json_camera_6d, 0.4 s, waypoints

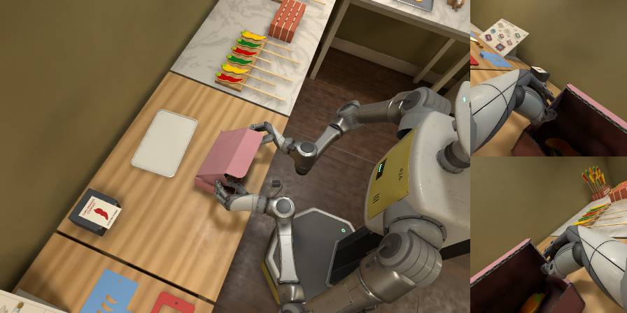R 44 -75 1229, -96 20 20, -13 -94 32, 7, tips 16 38 135, 26 64 137, 7 58 135, -11 55 131. L -46 95 1123, -57 -51 64, 82 -34 46, 13, tips 16 -33 136, 26 -65 138, 6 -59 135, -12 -55 131. Base. Camera 1145, 11 -48 -87
{"right": {"position": [0.044, -0.075, 1.229], "rotation": [-0.248, -0.284, -0.926, -0.131, -0.937, 0.322], "gripper": 0.007, "thumb": [0.016, 0.038, 0.135], "index": [0.026, 0.064, 0.137], "middle": [0.007, 0.058, 0.135], "ring": [-0.011, 0.055, 0.131]}, "left": {"position": [-0.046, 0.095, 1.123], "rotation": [0.018, -0.789, -0.614, 0.818, -0.341, 0.463], "gripper": 0.013, "thumb": [0.016, -0.033, 0.136], "index": [0.026, -0.065, 0.138], "middle": [0.006, -0.059, 0.135], "ring": [-0.012, -0.055, 0.131]}, "base": [0.000, 0.000, 0.000]}

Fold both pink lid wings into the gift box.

{"right": {"position": [0.044, -0.076, 1.231], "rotation": [-0.247, -0.279, -0.928, -0.141, -0.937, 0.320], "gripper": 0.000, "thumb": [0.018, 0.047, 0.133], "index": [0.024, 0.055, 0.135], "middle": [0.007, 0.057, 0.134], "ring": [-0.011, 0.054, 0.131]}, "left": {"position": [-0.047, 0.097, 1.123], "rotation": [0.022, -0.791, -0.612, 0.822, -0.334, 0.461], "gripper": 0.022, "thumb": [0.015, -0.029, 0.134], "index": [0.025, -0.072, 0.137], "middle": [0.006, -0.067, 0.135], "ring": [-0.012, -0.065, 0.131]}, "base": [0.000, 0.000, 0.000]}
